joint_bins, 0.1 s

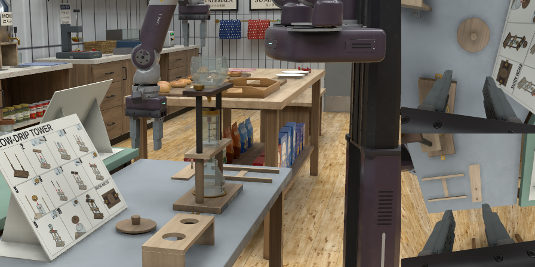R joints 29 12 20 114 0 34 74, 348 -348 447, 0 0 -100, 97 -24 0, 44. L joints -7 54 32 75 0 19 -103, 474 135 210, 1 0 -100, 94 -35 1, 50. Torso joints 901. Base. Camera 354 1727 527, -1 -98 -18, -100 1 -1

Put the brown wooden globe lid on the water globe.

128 128 128 128 128 128 128 120 132 147 123 112 126 131 128 137 128 128 128 128
